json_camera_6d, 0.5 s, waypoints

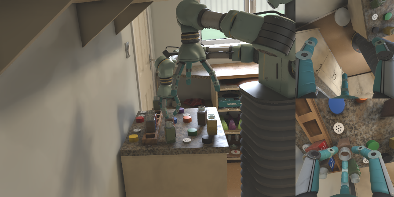R 101 73 1392, 10 95 28, 61 17 -77, 40, tips 0 -28 147, 25 14 147, -25 14 146. L 154 -39 973, 10 95 28, -5 -28 96, 142, tips 0 82 147, 71 -41 147, -71 -41 147. Base. Camera 568, -10 -95 -28
{"right": {"position": [0.101, 0.073, 1.392], "rotation": [0.786, -0.245, 0.567, 0.611, 0.167, -0.774], "gripper": 0.040, "thumb": [0.000, -0.028, 0.147], "index": [0.025, 0.014, 0.147], "middle": [-0.025, 0.014, 0.146]}, "left": {"position": [0.154, -0.039, 0.973], "rotation": [-0.994, 0.109, -0.021, -0.051, -0.278, 0.959], "gripper": 0.142, "thumb": [0.000, 0.082, 0.147], "index": [0.071, -0.041, 0.147], "middle": [-0.071, -0.041, 0.147]}, "base": [0.000, 0.000, 0.000]}

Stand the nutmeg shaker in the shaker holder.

{"right": {"position": [0.101, 0.073, 1.392], "rotation": [0.786, -0.248, 0.566, 0.610, 0.164, -0.775], "gripper": 0.013, "thumb": [0.000, -0.014, 0.143], "index": [0.007, 0.004, 0.141], "middle": [-0.008, 0.005, 0.141]}, "left": {"position": [0.154, -0.039, 0.973], "rotation": [-0.994, 0.108, -0.022, -0.051, -0.278, 0.959], "gripper": 0.142, "thumb": [0.000, 0.082, 0.147], "index": [0.071, -0.041, 0.147], "middle": [-0.071, -0.041, 0.147]}, "base": [0.000, 0.000, 0.000]}
